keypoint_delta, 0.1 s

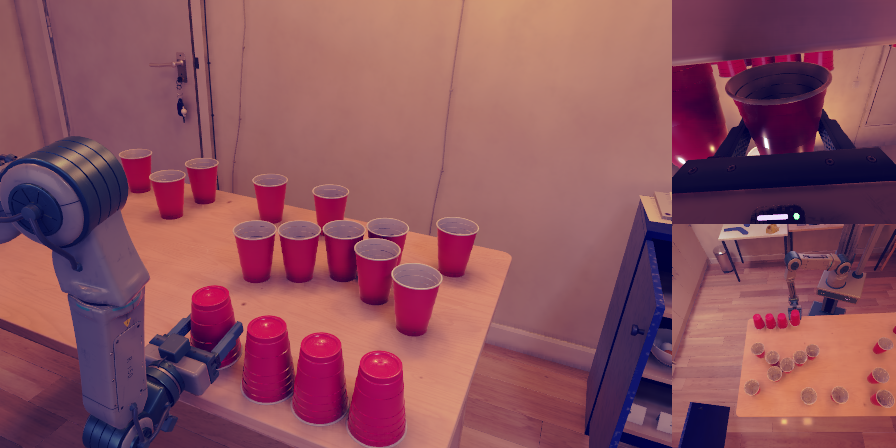R -187 533 731, 41 -15 90, -91 0 42, 73. Base. Camera 620, 1 43 90, 100 -3 0

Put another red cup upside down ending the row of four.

R502517499496500502504500498 B500500500
